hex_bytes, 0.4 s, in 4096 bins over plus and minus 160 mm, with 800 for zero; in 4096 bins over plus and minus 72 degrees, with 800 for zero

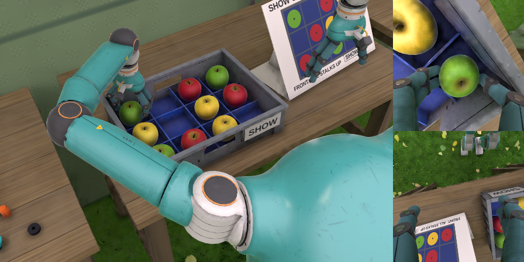R 313 622 796, 0 100 0, -94 0 -34, 126, tips 0 -75 146, 12 74 147, -12 74 147. L -237 787 851, -10 99 2, -96 -10 26, 61, tips 0 41 145, 12 -37 147, -12 -37 147. Base. Camera 852, -4 72 69, 100 6 0

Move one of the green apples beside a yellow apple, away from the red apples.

8008008008008008000008008008008008008008008008008027FD7F18008008007918008D6817800748818800750815800800800
